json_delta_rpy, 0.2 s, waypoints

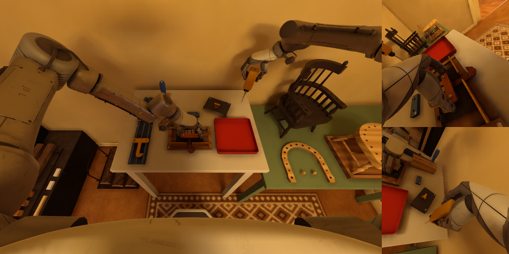R 739 -291 223, 3 -2 -100, 43 90 0, 36, tips 14 23 134, 24 75 135, 7 75 135, -11 75 131. L 527 3 41, 0 -2 -100, 1 100 -2, 95, tips 10 4 133, 26 -107 135, 7 -107 135, -11 -44 71. Base. Head 0 55. Camera 130 -2 683, 57 0 -82, 0 -100 0

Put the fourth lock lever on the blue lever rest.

{"right": {"position": {"x": -0.1, "y": 0.2, "z": 1.2}, "grip": 0.20, "thumb": {"thumb_x": 4.0, "thumb_y": 40.0, "thumb_z": -15.0}, "index": {"index_x": -2.0, "index_y": -22.2, "index_z": -7.2}, "middle": {"middle_x": -0.1, "middle_y": -12.5, "middle_z": -4.5}, "ring": {"ring_x": 0.6, "ring_y": -5.3, "ring_z": -1.4}}, "left": {"position": {"x": 0.0, "y": 1.3, "z": -1.5}, "grip": 0.82, "thumb": {"thumb_x": 0.8, "thumb_y": -5.2, "thumb_z": -0.1}, "index": {"index_x": 0.0, "index_y": 5.3, "index_z": 0.0}, "middle": {"middle_x": 0.0, "middle_y": 4.5, "middle_z": 0.0}, "ring": {"ring_x": 0.0, "ring_y": 0.0, "ring_z": 0.1}}, "base": {"forward": 0.0, "left": -0.1, "turn_left": 0.0}}
